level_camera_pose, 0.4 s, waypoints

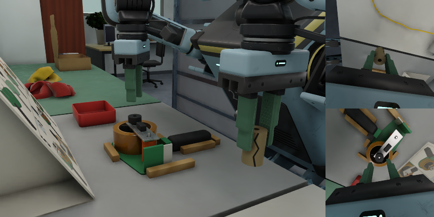R -63 147 597, 0 100 -1, -20 -1 -98, 38. L 130 147 348, -1 100 0, -88 -1 -47, 29. Base. Camera 279, 0 29 96, 100 -1 0
R484537399500600499480499402038 L533537337499600500412499453029 B500500500

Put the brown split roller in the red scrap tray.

L533537337499600500412499453000 B500490500
